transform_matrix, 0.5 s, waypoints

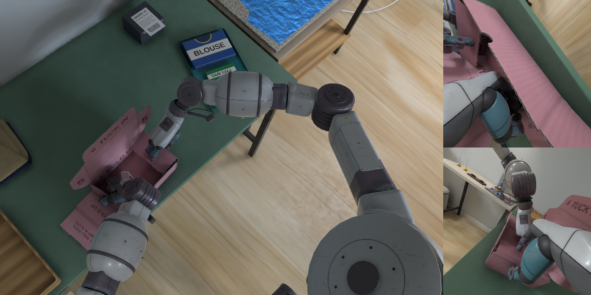R 759 -71 72, -1 21 -98, -4 98 21, 28, tips 21 25 154, 22 91 155, 9 54 93. L 792 154 16, 46 65 -60, -47 75 46, 1, tips 23 -36 136, 29 -59 131, 9 -56 79. Base. Camera 312 320 1509, 20 -35 -91, -71 -70 11
right matrix: -0.999 -0.042 -0.008 0.759 -0.043 0.977 0.211 -0.071 -0.001 0.211 -0.978 0.072; gripper: 0.028; thumb: 0.021 0.025 0.154; index: 0.022 0.091 0.155; middle: 0.009 0.054 0.093
left matrix: -0.750 -0.472 0.465 0.792 -0.069 0.754 0.654 0.154 -0.658 0.458 -0.597 0.016; gripper: 0.001; thumb: 0.023 -0.036 0.136; index: 0.029 -0.059 0.131; middle: 0.009 -0.056 0.079
base: 0.000 0.000 0.000

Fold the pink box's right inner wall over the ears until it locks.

right matrix: -0.996 -0.091 -0.001 0.758 -0.091 0.995 -0.048 -0.067 0.005 -0.048 -0.999 0.058; gripper: 0.004; thumb: 0.022 0.035 0.152; index: 0.023 0.082 0.153; middle: 0.009 0.054 0.088
left matrix: -0.755 -0.471 0.456 0.791 -0.052 0.737 0.674 0.154 -0.654 0.485 -0.581 0.002; gripper: 0.000; thumb: 0.025 -0.052 0.129; index: 0.029 -0.058 0.131; middle: 0.009 -0.056 0.078
